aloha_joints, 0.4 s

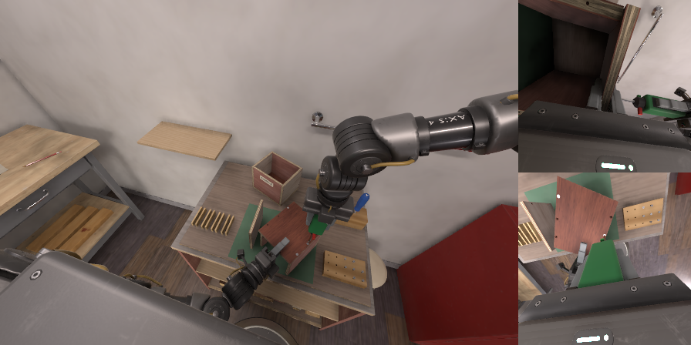R joints 107 6 -113 113 -63 7 14, 434 -53 313, 0 1 -100, 2 -100 -1, 42. L joints 6 23 -79 100 49 0 -75, 416 23 161, 87 -49 0, 0 0 100, 11. Torso joints 909. Base. Camera 127 25 805, 66 21 -73, 30 -95 0
[0.101, 0.394, -1.372, 1.740, 0.858, -0.003, -1.309, 0.10, 1.872, 0.110, -1.977, 1.979, -1.103, 0.125, 0.252, 0.38, 0.909, 0.000, 0.000, 0.000]

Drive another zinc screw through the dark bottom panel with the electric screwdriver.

[0.100, 0.391, -1.372, 1.730, 0.860, 0.010, -1.305, 0.00, 1.926, 0.286, -2.009, 2.088, -1.112, 0.134, 0.174, 0.29, 0.909, 0.000, 0.000, 0.000]
